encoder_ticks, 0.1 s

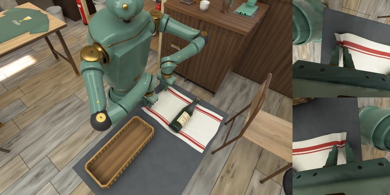R joints 83 39 -86 133 111 -116 41, 363 -125 813, 0 0 -100, -100 0 0, 21. L joints 94 22 -96 124 110 -105 46, 361 46 813, 0 0 -100, 100 0 0, 12. Torso joints 220. Base. Camera 711 -543 1605, -40 46 -80, 76 65 -1
2994,2489,1071,3558,3312,733,2519,21,3113,2299,953,3460,3303,850,2577,12,220,0,0,2048

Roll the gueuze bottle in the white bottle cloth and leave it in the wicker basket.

2992,2487,1070,3554,3303,732,2518,11,3108,2302,953,3455,3298,850,2568,6,220,0,0,2048
